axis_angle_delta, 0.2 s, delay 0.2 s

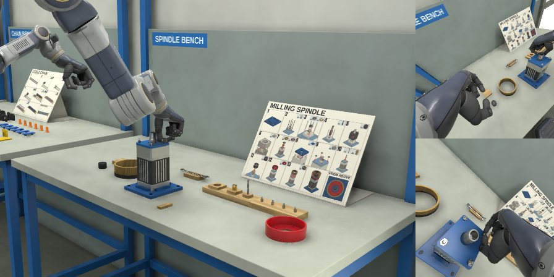R 542 -33 1009, 0 0 -100, 99 14 0, 0, tips 17 36 105, 18 57 108, 7 44 66, -10 41 59, -21 41 54. L 462 353 1152, -8 -33 -94, -97 25 -1, 8, tips 18 -30 106, 18 -64 108, 6 -44 74, -10 -40 66, -21 -39 59. Base. Camera -478 -1222 1382, 70 68 -22, 70 -71 1

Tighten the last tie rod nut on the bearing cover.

right position: 0.0 0.1 0.1; rotation: -0.01 0.02 1.00 12.1; gripper: 0.5; thumb: 0.0 -0.3 0.0; index: 0.0 0.5 0.0; middle: 0.0 0.0 0.2; ring: 0.0 0.0 0.2; little: 0.0 -0.1 0.2
left position: 0.0 0.0 0.0; gripper: 0.9; thumb: 0.0 0.0 0.0; index: -0.1 0.0 0.0; middle: 0.0 0.0 0.0; ring: 0.0 0.0 -0.1; little: 0.0 0.0 0.0
base: 0.0 0.0 0.0
